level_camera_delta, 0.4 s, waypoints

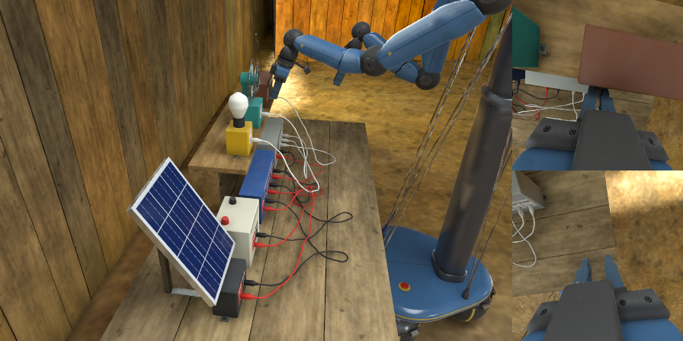R 347 557 1675, -33 94 5, 16 0 99, 28. L 69 549 1496, -29 96 5, 17 0 99, 12. Base. Camera 769, 0 51 86, 100 1 0

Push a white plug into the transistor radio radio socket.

R499500500 L490498502500500501488 B500500500
